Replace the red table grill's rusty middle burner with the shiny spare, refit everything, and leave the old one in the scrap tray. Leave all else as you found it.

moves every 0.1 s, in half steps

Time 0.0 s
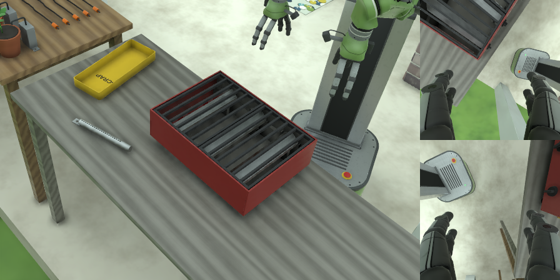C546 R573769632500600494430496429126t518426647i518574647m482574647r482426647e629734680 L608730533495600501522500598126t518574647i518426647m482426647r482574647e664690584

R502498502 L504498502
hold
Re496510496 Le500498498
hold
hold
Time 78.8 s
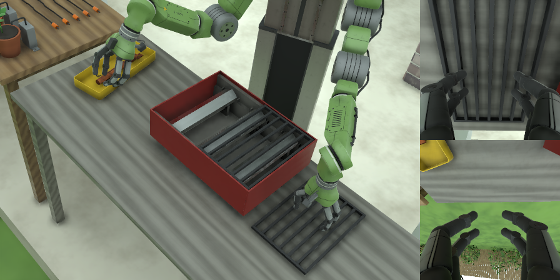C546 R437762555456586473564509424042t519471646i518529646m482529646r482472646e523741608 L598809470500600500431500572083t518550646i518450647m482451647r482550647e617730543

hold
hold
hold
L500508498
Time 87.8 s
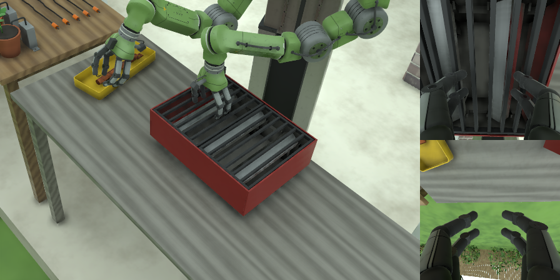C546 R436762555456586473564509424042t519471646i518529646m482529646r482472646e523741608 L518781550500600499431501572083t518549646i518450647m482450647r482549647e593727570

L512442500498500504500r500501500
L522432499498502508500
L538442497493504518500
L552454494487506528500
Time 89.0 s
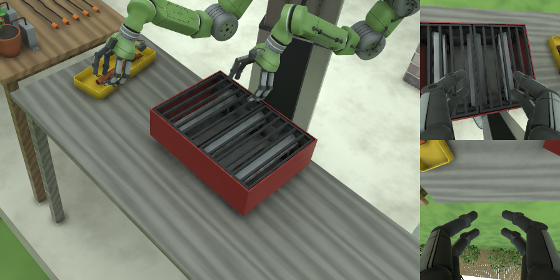C546 R437762555456586473564509424042t519471646i518529646m482529646r482472646e523741608 L543756546455588483441486580083t518549646i518450647m482450647r482550647e637731582

hold
hold
hold
hold
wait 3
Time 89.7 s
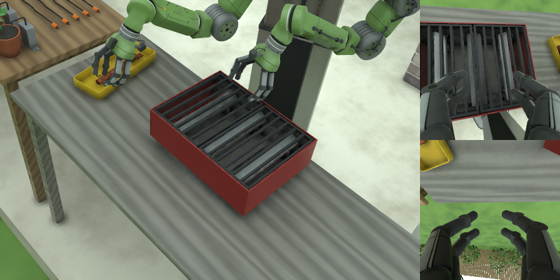C546 R436762555456586473564509424042t519471646i518529646m482529646r482472646e523741608 L543756546455588482441486580083t518549646i518450647m482450647r482550647e637731582

L500500502
hold
hold
hold
L502500500500500502500
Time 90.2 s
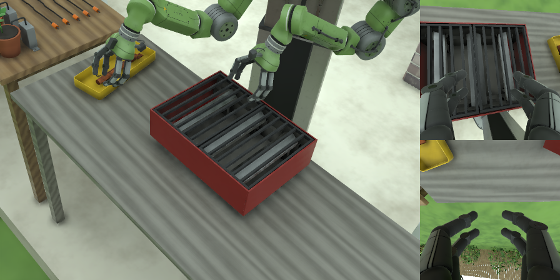C546 R436762555456586473564509424042t519471646i518529646m482529646r482472646e523741608 L543756546455588482441486580083t518549646i518450647m482450647r482550647e637731582

hold
hold
hold
hold
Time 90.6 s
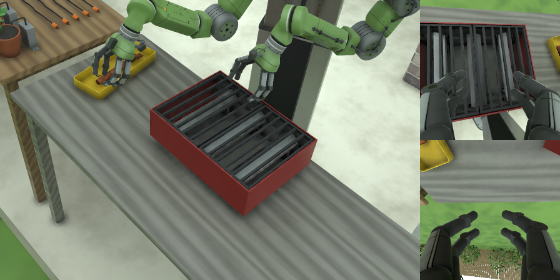C546 R436762555456586473564509424042t519471646i518529646m482529646r482472646e523741608 L543756546455587482441485580083t518549646i518450647m482450647r482550647e638732583

hold
hold
hold
hold
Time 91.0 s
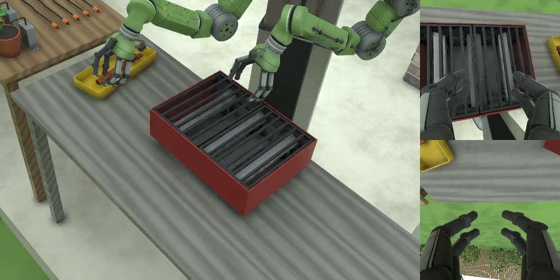C546 R436762555456586473564509424042t519471646i518529646m482529646r482472646e523741608 L543756546455587482441485580083t518549646i518450647m482450647r482550647e638732583

done
